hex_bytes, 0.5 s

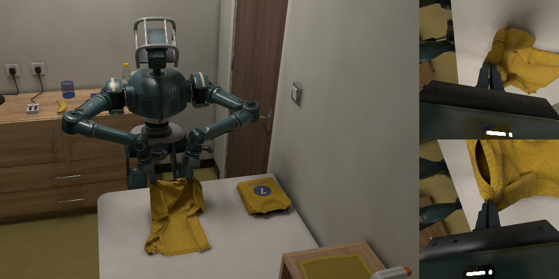R -221 1159 1568, 20 98 5, 23 1 -97, 2. L -63 1161 1608, -19 98 -4, 24 0 -97, 5. Base. Camera 2077, 2 51 86, 100 -3 0

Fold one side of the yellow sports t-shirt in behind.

78061FA02800800800FF087261CA04800800800EFD800800800
